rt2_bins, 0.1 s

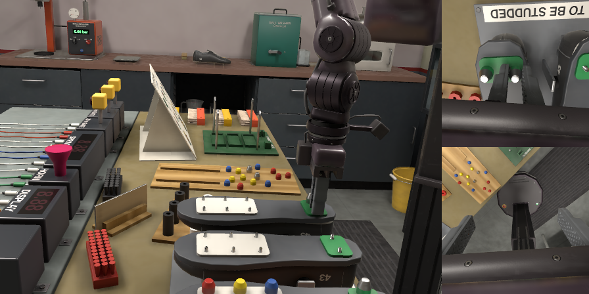R 376 23 589, 0 0 -100, 0 -100 0, 110. L 17 590 153, 0 0 -100, -53 85 0, 16. Base. Camera -239 1269 487, 54 -78 -32, -81 -58 5

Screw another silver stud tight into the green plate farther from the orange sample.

0 128 128 128 128 128 128 0 128 128 128 127 127 85 254 128 128 128
